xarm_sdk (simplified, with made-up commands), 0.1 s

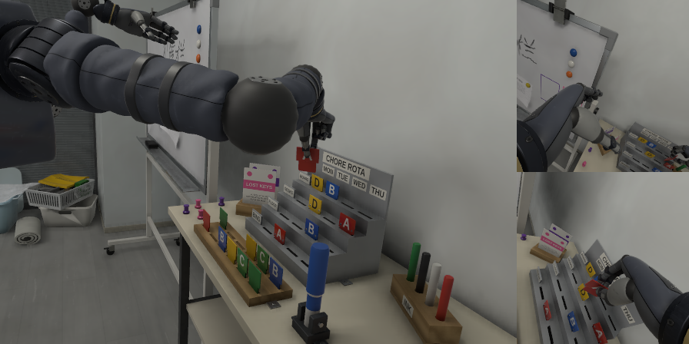R 573 -400 280, 25 6 -97, 94 22 26, 0, tips 15 40 124, 23 53 125, 6 54 125, -10 43 56, -22 41 51. L 580 111 539, 25 -83 -49, -97 -20 -15, 96, tips 15 12 123, 21 -106 124, 4 -106 125, -13 -107 122, -28 -104 102. Base. Camera -267 -816 468, 81 53 -26, 56 -82 7
right.set_servo_cartesian([573.0, -400.0, 279.5, 165.1, 0.1, 103.0])
right.set_gripper_position(0)
right.move_thumb(14.6, 40.3, 123.7)
right.move_index(23.2, 53.2, 125.2)
right.move_middle(5.6, 53.6, 124.8)
right.move_ring(-9.9, 42.7, 55.9)
right.move_little(-21.8, 41.0, 51.0)
left.set_servo_cartesian([579.7, 111.1, 538.7, -163.0, -59.2, -92.9])
left.set_gripper_position(850)
left.move_thumb(15.0, 12.0, 123.1)
left.move_index(21.1, -105.6, 124.2)
left.move_middle(4.0, -106.2, 125.3)
left.move_ring(-12.6, -106.9, 121.5)
left.move_little(-28.1, -104.4, 102.2)
base.move(0.0, 0.0, 0.0)

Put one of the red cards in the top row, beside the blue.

right.set_servo_cartesian([593.1, -431.4, 268.8, 160.8, 0.2, 84.5])
right.move_thumb(15.9, 50.8, 120.1)
right.move_index(22.5, 48.3, 123.6)
right.move_middle(6.2, 49.3, 122.6)
right.move_ring(-10.0, 42.9, 55.8)
right.move_little(-21.2, 40.6, 51.3)
left.set_servo_cartesian([579.9, 111.1, 538.7, -162.9, -59.2, -92.9])
